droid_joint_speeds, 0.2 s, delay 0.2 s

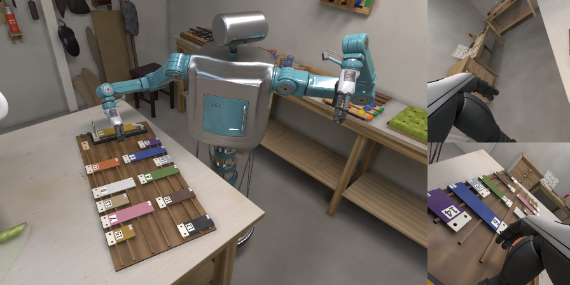R joints -40 34 59 108 90 -86 -71, 195 -510 72, -1 -1 -100, 75 67 -1, 69, tips 15 4 124, 21 89 126, 4 88 125. L joints -8 87 72 123 100 -108 32, 315 411 450, 0 0 -100, -100 0 0, 96, tips 15 12 123, 21 -106 124, 4 -106 125. Torso joints 320. Base. Camera 1277 176 937, -79 -15 -59, -23 97 5

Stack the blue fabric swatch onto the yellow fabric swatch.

[0.22, -0.01, -0.60, 0.44, -0.46, 0.28, 0.60, 0.27, 0.000, 0.000, 0.000, 0.000, 0.000, 0.000, 0.000, 0.000, 0.000, 0.00, 0.00, 0.00, 0.00, 0.00, 0.00, 0.00, 0.00, 0.000, 0.000, 0.000, 0.000, 0.000, 0.000, 0.000, 0.000, 0.000, 0.000, 0.000, 0.000, 0.00]
